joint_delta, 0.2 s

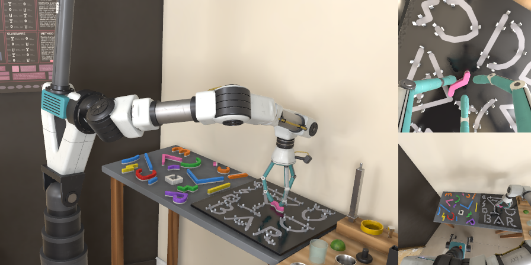R joints -47 119 28 76 -65 68 6, 568 -496 54, 0 0 -100, -100 10 0, 37, tips 0 -25 200, 21 13 199, -22 12 199. Torso joints 266. Base. Camera -766 -1399 833, 67 66 -32, 71 -70 5

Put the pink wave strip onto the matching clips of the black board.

R502502487504506489589501t500499500i500500500m500500500 B500500500
